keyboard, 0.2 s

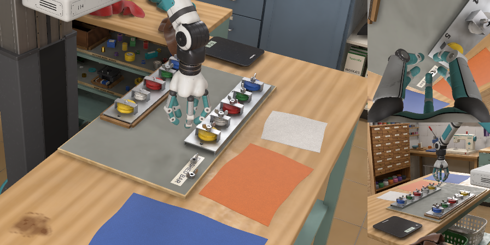R 67 896 1461, 1 100 1, 69 1 -72, 42, tips 0 -29 147, 28 -9 147, 17 24 147, -17 23 147, -28 -9 147. Camera 997, 4 53 85, 100 -7 0

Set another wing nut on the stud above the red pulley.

> d7 f13 s41 q5
